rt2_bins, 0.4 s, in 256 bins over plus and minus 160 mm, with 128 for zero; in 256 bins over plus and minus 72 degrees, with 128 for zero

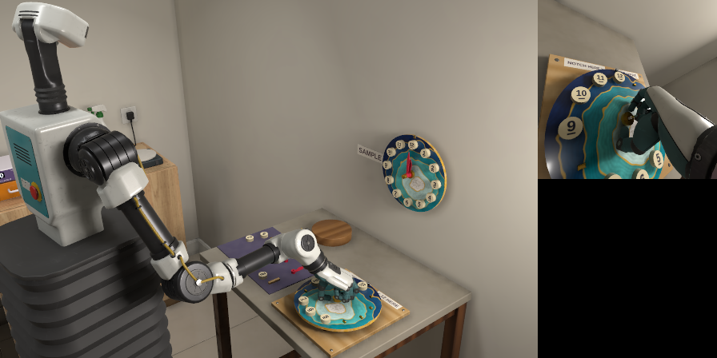R 464 -467 834, -1 0 -100, 67 -75 -1, 20, tips 17 23 106, 17 70 108, 6 44 71, -10 41 61, -22 40 57. Base. Camera -478 -1154 1729, 65 64 -41, 69 -72 -4

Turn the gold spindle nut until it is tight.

0 128 128 128 128 127 159 206 128 128 128 128 128 128 128 127 129 128 128 129 128 127 129 128 128 128
